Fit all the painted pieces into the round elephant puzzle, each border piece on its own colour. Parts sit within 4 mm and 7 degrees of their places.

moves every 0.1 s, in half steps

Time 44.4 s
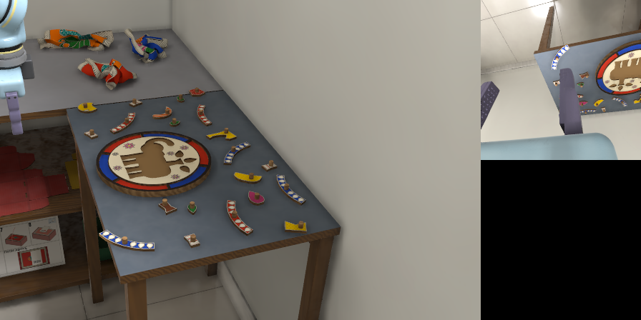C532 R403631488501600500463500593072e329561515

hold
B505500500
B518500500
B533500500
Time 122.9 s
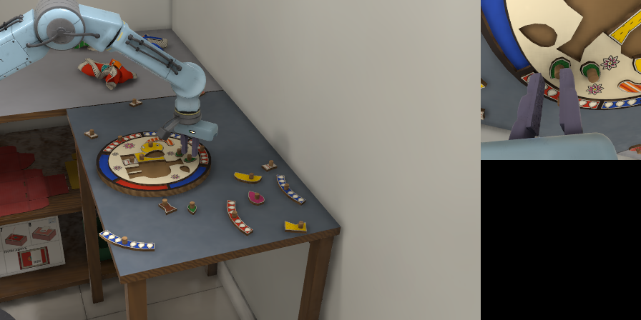C532 R477700570500600500409500541018e411608547

R514492394500520500500
R512498391500520500500
R513502393500520500500
R512500395499520498500
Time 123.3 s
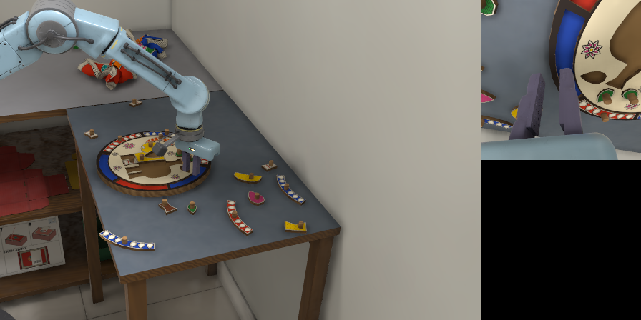C532 R480699546500600500416500554018e412606535

R510504405499518498500
R508510422500516500500
R508518445500512500500
R505522462498508501500
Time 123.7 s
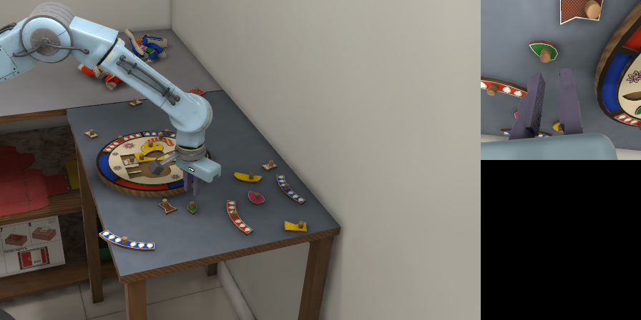C532 R482701529500600500423500564018e413607526

R503518483
hold
R500502500
hold
hold
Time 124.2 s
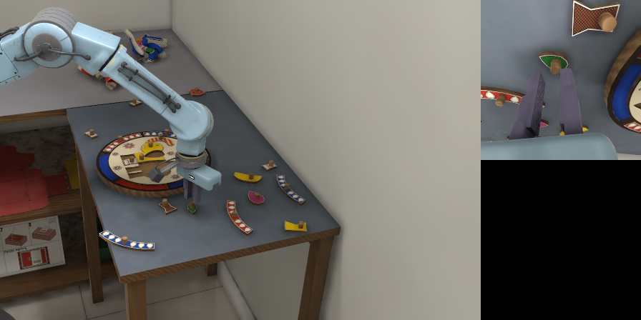C532 R483703527500600499424501565018e414609526

hold
R499514503
R499528503503500501500
R500526500
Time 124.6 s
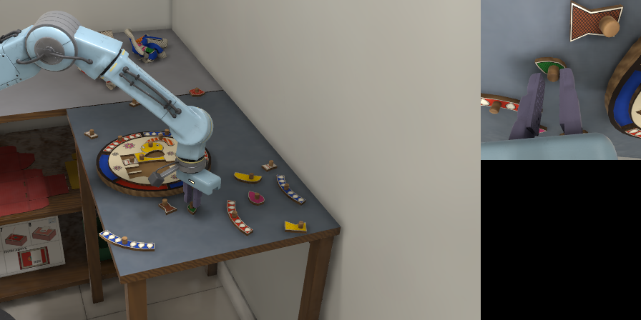C532 R482707527499600500424499565018e415610525

R501512497500500500500
R500504500
hold
hold
R500500500500500500482
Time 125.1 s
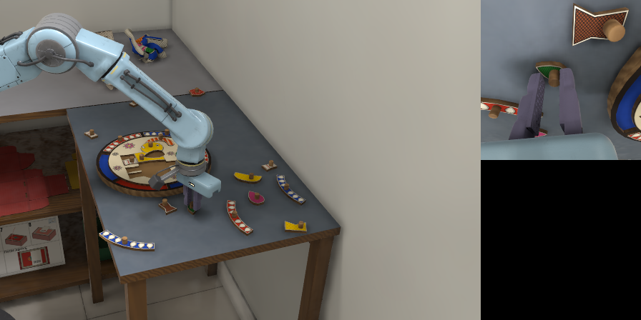C532 R482708527500600500424500565018e415611525

hold
hold
hold
hold
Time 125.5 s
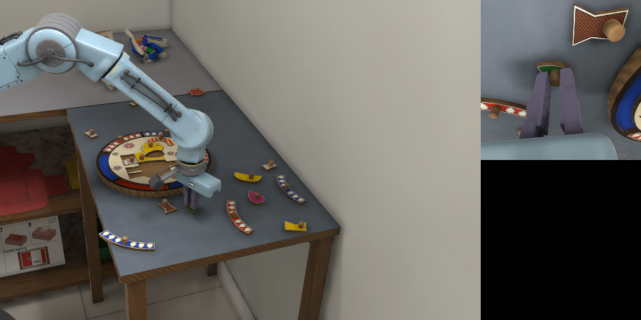C532 R482708527500600500424500565011e415611525

hold
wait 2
R500480500
R498458505500498500500
R495446530500490500500
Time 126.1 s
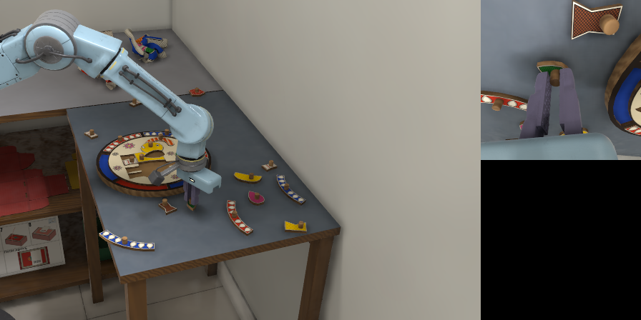C532 R482703527500600500423500564010e414609525

R489452559500480500500
R485466581500472500500
R482486592500468500500
R482498597500466500500
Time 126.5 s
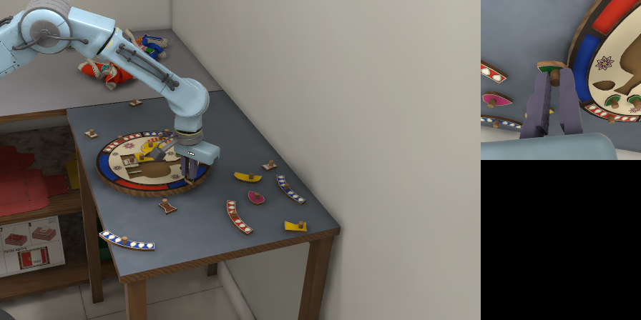C532 R479696543500600500412500548010e410604533

R482502590500468500500
R484506580500472500500
R487512567500478500500
R492522542500486500500
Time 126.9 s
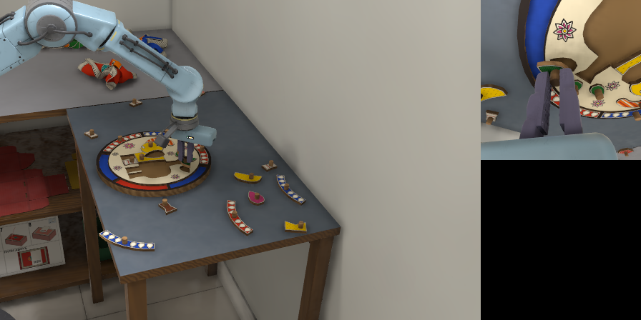C532 R476698561500600499404500529010e410604541

R496528520500492500500
R498520505
R498508501
R500502500
